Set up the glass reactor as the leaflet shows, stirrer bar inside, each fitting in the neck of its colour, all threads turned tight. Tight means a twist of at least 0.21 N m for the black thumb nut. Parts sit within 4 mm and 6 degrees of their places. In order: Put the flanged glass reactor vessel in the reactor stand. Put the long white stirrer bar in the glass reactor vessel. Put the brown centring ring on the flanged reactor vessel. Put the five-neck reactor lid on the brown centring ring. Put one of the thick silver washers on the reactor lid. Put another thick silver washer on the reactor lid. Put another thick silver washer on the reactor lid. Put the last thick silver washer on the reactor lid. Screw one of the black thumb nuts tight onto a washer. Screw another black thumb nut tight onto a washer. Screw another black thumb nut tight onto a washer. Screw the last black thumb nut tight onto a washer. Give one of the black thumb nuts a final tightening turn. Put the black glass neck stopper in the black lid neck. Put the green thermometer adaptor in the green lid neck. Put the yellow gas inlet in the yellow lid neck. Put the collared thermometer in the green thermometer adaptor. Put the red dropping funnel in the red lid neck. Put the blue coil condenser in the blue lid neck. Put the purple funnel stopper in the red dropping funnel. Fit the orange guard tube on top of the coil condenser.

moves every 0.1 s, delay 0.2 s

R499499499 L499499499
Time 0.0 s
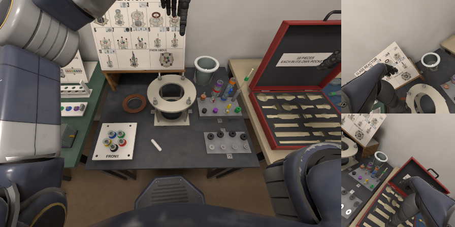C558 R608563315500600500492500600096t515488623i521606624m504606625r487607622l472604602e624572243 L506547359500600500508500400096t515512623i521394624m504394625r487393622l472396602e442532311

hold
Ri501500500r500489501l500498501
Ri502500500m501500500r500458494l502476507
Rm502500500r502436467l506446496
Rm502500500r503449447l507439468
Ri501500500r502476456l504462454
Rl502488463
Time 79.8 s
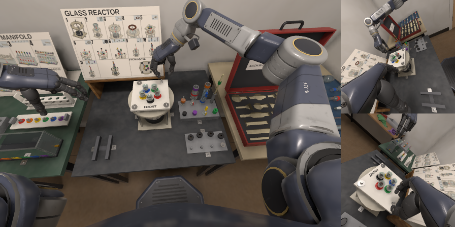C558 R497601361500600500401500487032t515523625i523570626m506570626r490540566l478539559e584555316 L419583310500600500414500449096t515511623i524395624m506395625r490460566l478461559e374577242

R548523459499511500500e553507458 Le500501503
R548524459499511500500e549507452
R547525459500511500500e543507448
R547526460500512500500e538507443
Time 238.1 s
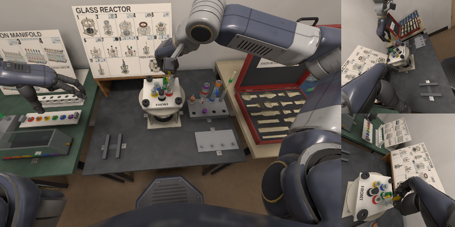C558 R493582349517597520422501563002t514537624i525558626m506550624r490543556l478542551e583540314 L419580311500600500414500449096t515511623i524395624m506395625r490460566l478461559e373576244

R477511498501508500500
R489512499500505500500i497486495m500498500
R497509499500503501500
R501505499
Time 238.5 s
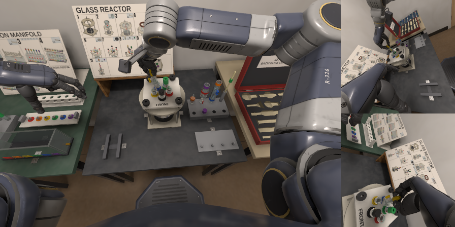C558 R481585348519597518431501573002t514537624i525558626m506550624r490543556l478542551e569538319 L419580311500600500414500449096t515511623i524395624m506395625r490460566l478461559e373576244

hold
hold
hold
Rt505515495
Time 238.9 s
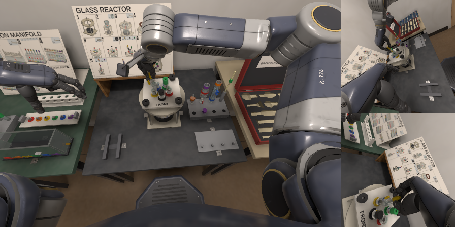C558 R481587348519597517432500573001t514537623i525557626m506550625r490543556l478542551e569538319 L419580311500600500414500449096t515511623i524395624m506395625r490460566l478461559e373576244

hold
R502500499
hold
Rt505514495i496485494
hold
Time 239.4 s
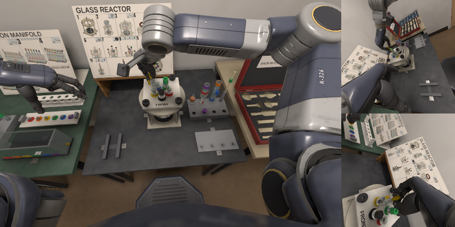C558 R481587348519597517432500573001t515538624i525558626m506550625r490543556l478542551e569539319 L419580311500600500414500449096t515511623i524395624m506395625r490460566l478461559e373576244

hold
R503499498501502504500
R504500497502503508500
R505501497503504510500
R504501498503504510500
R502504498502502506500e508506499
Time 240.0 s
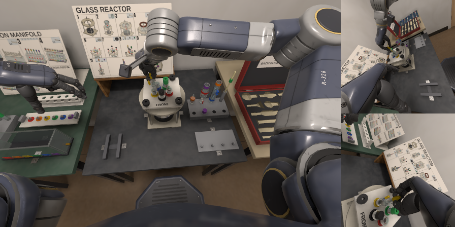C558 R482587348512597519435493575001t515538624i525557626m506550625r490543556l478542551e573541319 L419580311500600500414500449096t515511623i524395624m506395625r490460566l478461559e373576244

R501509499t506515495m500499499e503503500
R501512499
R501513499
R501512499
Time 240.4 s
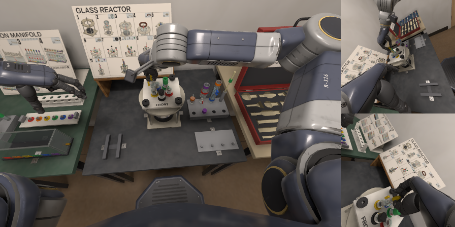C558 R482590348505598521438487577001t515538624i525558626m506550624r490543556l478542551e575543318 L419580311500600500414500449096t515511623i524395624m506395625r490460566l478461559e373576244

R501508499
R501504498
hold
hold
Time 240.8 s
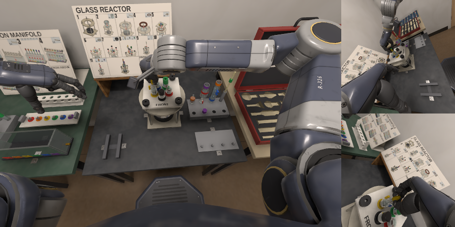C558 R482595348505598521438487577001t515538624i525558626m506550624r490543556l478542551e575545319 L419580311500600500414500449096t515511623i524395624m506395625r490460566l478461559e373576244

hold
Rt503507498i497492497m500499500
R502498500t501500500i500499500m500499500
Rt500499500i500502500m500502500
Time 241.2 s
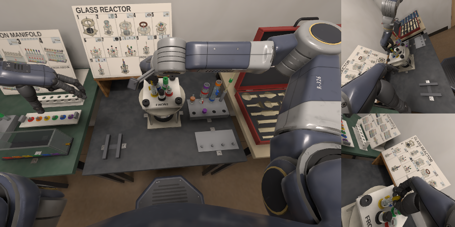C558 R482595347505598521438487577001t515538624i525558626m506550624r490543556l478542551e575546319 L419580311500600500414500449096t515511623i524395624m506395625r490460566l478461559e373576244

Rt500498500i500503500m500503500
Rt500497500i500503500m500505500
Rt500492500i500507499m500513500r500499502l500499501
Ri499506498m500516500r500500504l501498505
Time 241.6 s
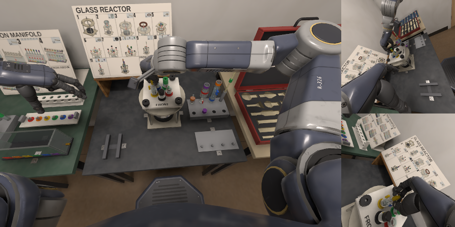C558 R482595348505598521438487577007t515535624i526562626m506553624r490543556l478542551e575545319 L419580311500600500414500449096t515511623i524395624m506395625r490460566l478461559e373576244

Ri498504499m500511501r500499504l500499503
Ri498501500m500504501r500498506l501498504
R501498499i499499501m501499501r500498505l501498503 L501498499
R501493499r500499504e500493500 L501493499e500494501
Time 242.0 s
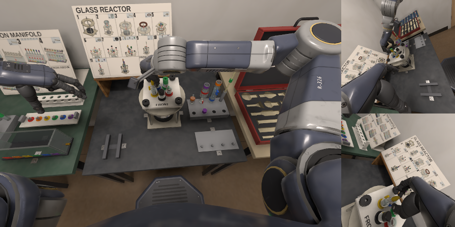C558 R482595348505598521438487577024t515528624i524567625m506567625r490542560l478540555e575545319 L419580311500600500414500449096t515511623i524395624m506395625r490460566l478461559e373576244

R501486499i500499500l500500502e500485500 L501486499e500487501
R501480498r500500502e500481500 L501480499e500481501
R501475498l500500501e500479500 L501475499e500477502
R501474499l500500501e500478500 L502474499e500476503
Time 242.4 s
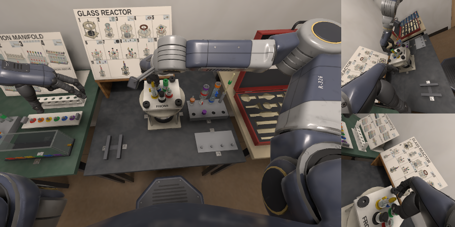C558 R482594348505598521438487577023t515528624i524566626m507566626r490540565l479539558e576546319 L419580311500600500414500449096t515511623i524395624m506395625r490460566l478461559e373577244

R501477499e500478500 L502476499e500477502
R501478499e500479500 L501478499e500478501
R501478499e500480500 L501478499e500479501
R501479499e500480500 L501479498e500480501
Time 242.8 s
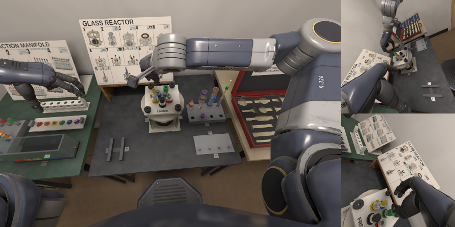C558 R482593348505598521438487577023t515528624i524566625m507566626r490540566l478539559e575544319 L419579311500600500414500449096t515511623i524395624m506395625r490460566l478461559e373575244

R501480499e501481500 L501480498e500481501
R501482499e501482500 L501481499e500482501
R501484499e501484500 L501484499e500483500
R501490499e500488501 L502490499e501488498
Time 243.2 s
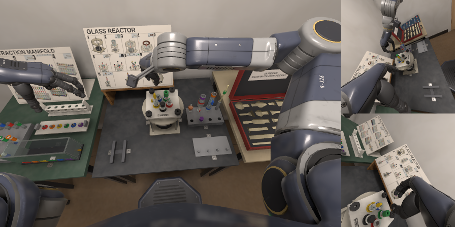C558 R482593348505598521438487577023t515528624i524566625m507566626r490540566l478539559e575545319 L419578310500600500414500449096t515511623i524395624m506395625r490460566l478461559e373576244

Re500494501
hold
hold
hold
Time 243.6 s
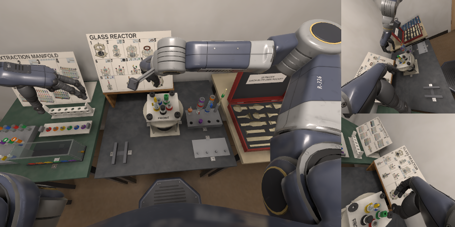C558 R482595348505598521438487577023t515528624i524566625m507566626r490540566l478539559e575545319 L419581310500600500414500449096t515511623i524395624m506395625r490460566l478461559e373576244

L501499499
R506499500t500498500i500503500m500503500
R514500502499500501500
R528502506i500502500
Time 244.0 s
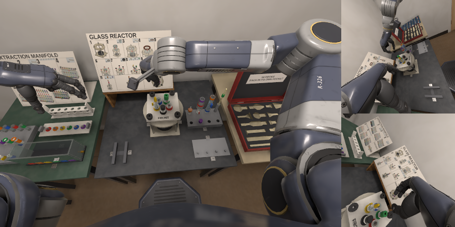C558 R483595348505598521438487577024t515527624i524566625m507566626r490540566l478539559e576545319 L419581311500600500414500449096t515511623i524395624m506395625r490460566l478461559e373576243

R545504510498501501500t500499500e541506481
R558506513496501501500e550508472
R564508514496501501500e552511465
R565509515496501501500e546511462
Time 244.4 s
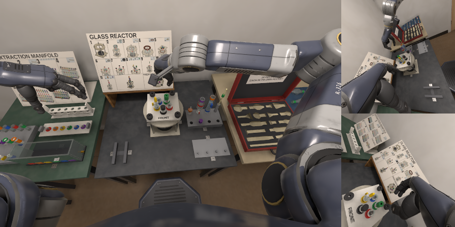C558 R501597352504598517439489578028t515526624i524568625m507569626r490540566l478539559e594548310 L419581311500600500414501449096t515511623i524395624m506395625r490460566l478461559e373576243

R564509515495501501500e539513462
R563511516495501501500e533515463
R563513516495501501500e526516466
R564515515495502501500e520518471
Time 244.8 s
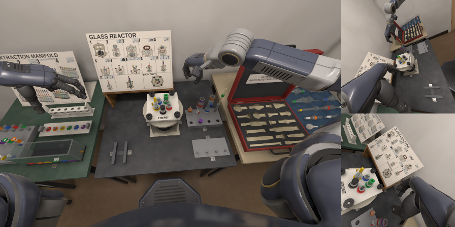C558 R526601358503599511440493580028t515526624i524568625m507569626r490540566l478539559e608552297 L419580311500600500414500449096t515511623i524395624m506395625r490460566l478461559e373576244

R563517515496502501500e515518474
R559520514496501501500e510518480
R552522512497501501500e505519487
R542523510498501500500e502518492
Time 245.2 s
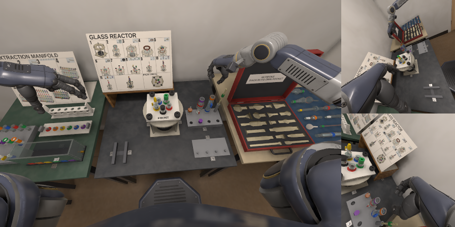C558 R557609366500600503442497582028t515526624i524568625m507569626r490540566l478539559e618562281 L419580311500600500414500449096t515511623i524395624m506395625r490460566l478461559e373576244

R530523507498500500500e500516496
R518520503
R509514501499501500500
R503508500
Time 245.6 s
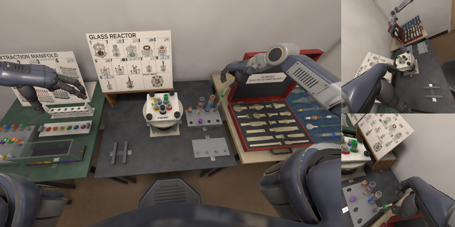C558 R571620369499600500443499582028t515526624i524568625m507569626r490540566l478539559e619569278 L419580311500600500414500449096t515511623i524395624m506395625r490460566l478461559e373576244

R500504499
hold
hold
hold
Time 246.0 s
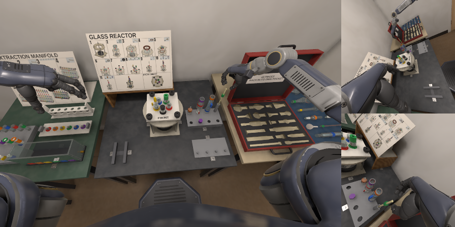C558 R572622370499600500443500582028t515526624i524568625m507569626r490540566l478539559e619571278 L419580311500600500414500449096t515511623i524395624m506395625r490460566l478461559e373576244

hold
hold
R499499499
R498499499
R499499499
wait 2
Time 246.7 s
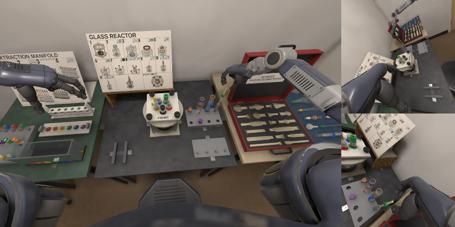C558 R571622370499600500443500582028t515526624i524568625m507569626r490540566l478539559e619571278 L419580311500600500414500449096t515511623i524395624m506395625r490460566l478461559e373576244

R492497497t500502500i500499500m500498499
R481493494501499499500t501507499i500496499m499496499r500500499l501501499
R464489490502498497500t500502500i500498500m500498500r500499500l501500500e498486509
R450485487502498497500t500499500i500501500m500501500r500500501e495480516
R441483484503497496500i500502501r500500501l500500501e491480522
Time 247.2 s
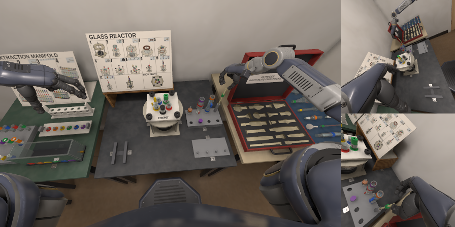C558 R567621369500600500443500582024t515528624i524567625m506567625r490540566l479539559e618570279 L419580311500600500414500449096t515511623i524395624m506395625r490460566l478461559e373576244

R438483483503496496500i500501500m500501500e486479528
R437484483503496496500
R437485484504496496500
R437486483504496496500e467484539
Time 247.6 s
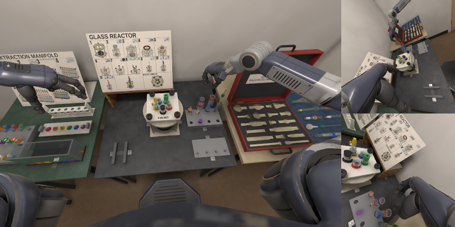C558 R543614363506600504439500579026t515527624i524568626m506568625r490540567l479539560e615560288 L419580311500600500414500449096t515511623i524395624m506395625r490460566l478461559e373576244

R438487483504496495500e460482540
R437490483504496495500e452486540
R437493483504497496500e446491537
R443497484503497497500e447495530
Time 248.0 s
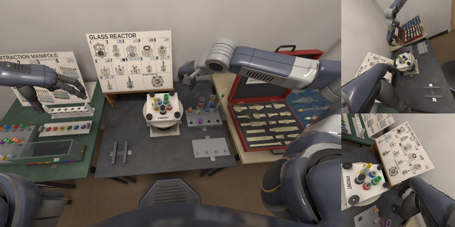C558 R511608355514598512434500575025t515527624i524567625m506567625r490540567l479539560e594552310 L419581311500600500414500449096t515511623i524395624m506395625r490460566l478461559e373576244

R450503486503497498500e452497522
R462509489503498499500
R475513492502499499500
R487513495
